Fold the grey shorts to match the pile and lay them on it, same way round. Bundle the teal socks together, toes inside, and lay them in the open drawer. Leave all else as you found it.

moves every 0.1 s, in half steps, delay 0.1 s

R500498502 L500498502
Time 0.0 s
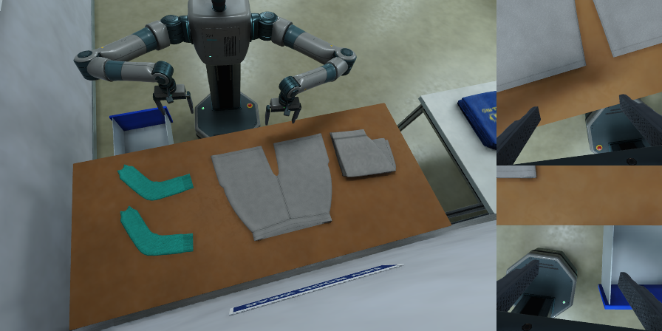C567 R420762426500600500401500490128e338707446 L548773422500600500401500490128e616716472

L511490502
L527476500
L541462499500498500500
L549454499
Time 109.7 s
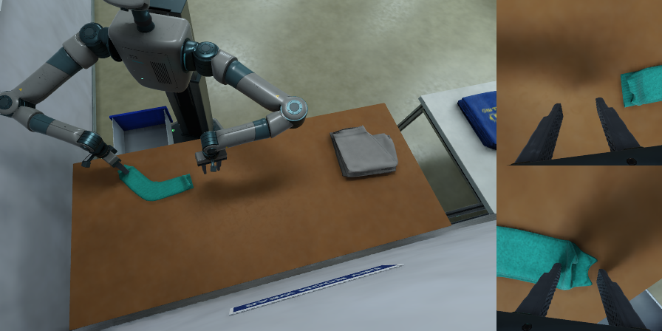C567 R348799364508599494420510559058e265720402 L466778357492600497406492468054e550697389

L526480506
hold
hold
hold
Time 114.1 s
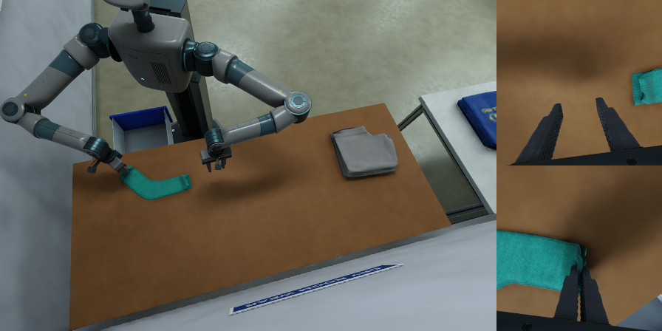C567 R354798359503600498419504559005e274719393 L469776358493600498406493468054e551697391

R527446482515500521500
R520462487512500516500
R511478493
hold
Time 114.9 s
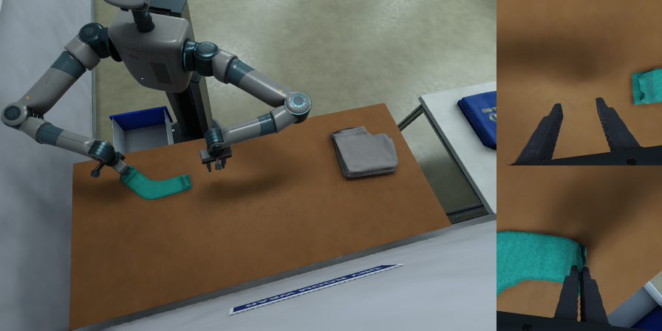C567 R358791356493600505420492559005e283714384 L469776358493600498406493468054e551697391

R528480481512498518500
R543478472516500523500e603476437
R548482466518500525500e611478439
R550490466516500525500
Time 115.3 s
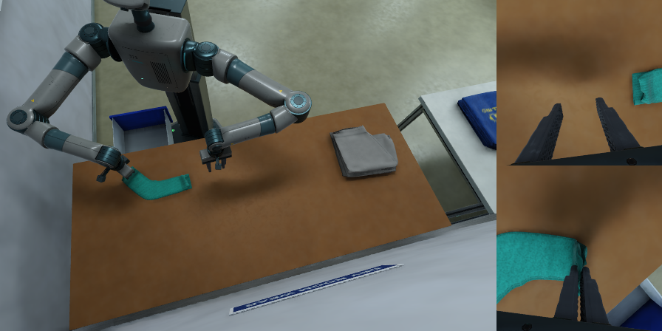C567 R364788352483598513421478558005e297711376 L469776358493600498406493468054e551697391

R550500466516500525500
R550510466516500525500e631490455
R548518466516498523500e637486460
R544526467516498523500e631496472
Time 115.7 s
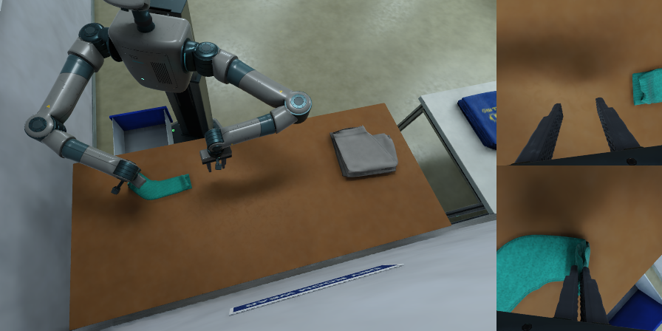C567 R372789346469592523425461554005e319709368 L469776358493600498406493468054e551697391

R541532472513500520500e628504479
R534536478512500518500e618510487
R527536482509500514500e600516496
R520534487507500511500
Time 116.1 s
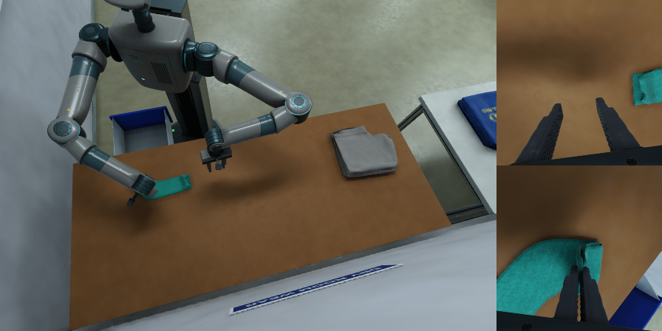C567 R378795341459586531430449551005e338710365 L469776358493600498406493468054e551697391

R512528491504498507500
R505518497501498506500
R502508500
hold
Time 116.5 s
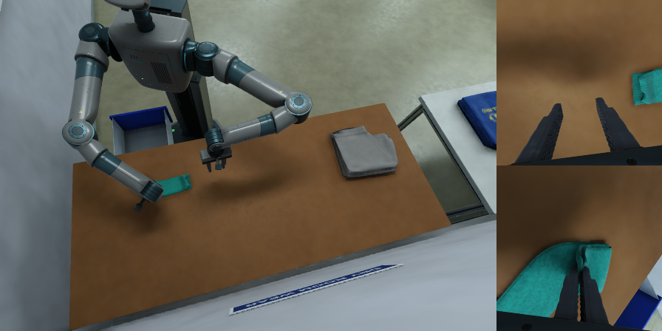C567 R380799339456584532432445549005e345713365 L469776358493600498406493468054e551696391

hold
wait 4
R500496502500500500510
R504494499500500498517
R507492496
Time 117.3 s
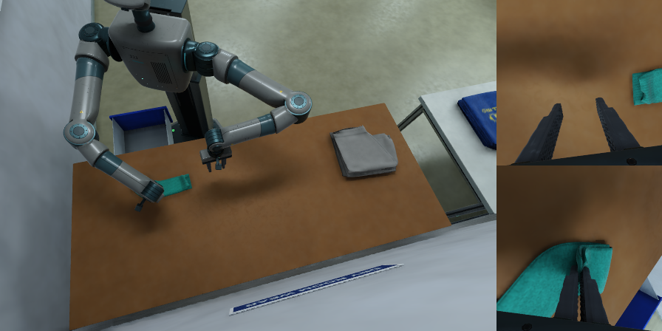C567 R380799339456584532432445549022e345713365 L469776358493600498406493468054e551696391

R511492493497500497500
R514488491495500495500
R516484488494500491504
R516474488491500486500
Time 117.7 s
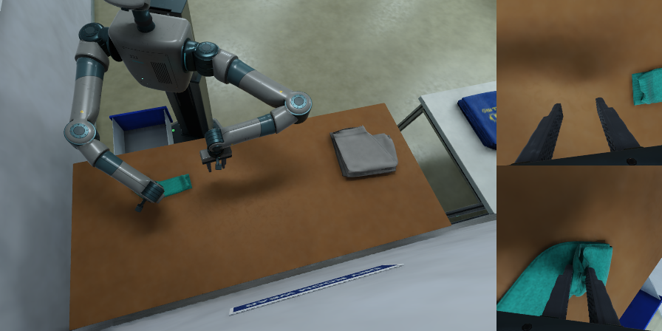C567 R383798338458585531431448550026e346712365 L469776358493600498406493468054e551696391

R512464491485500481506
R502452500482500473500
R490446509479502470508
R474450520476502467500
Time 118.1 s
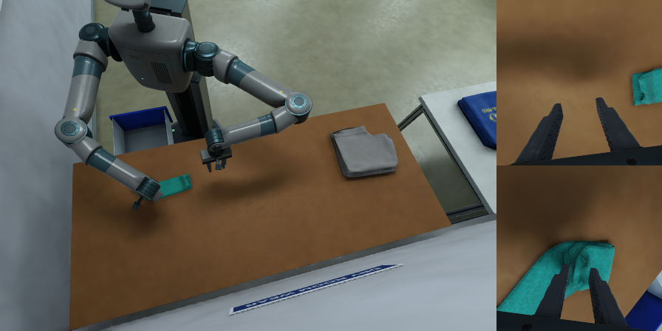C567 R384792336468592523426460554040e334705365 L469776358493600498406493468054e551696391

R462458529475502465506
R451476538475500465500
R446490541478500466504
R446508543478500468500
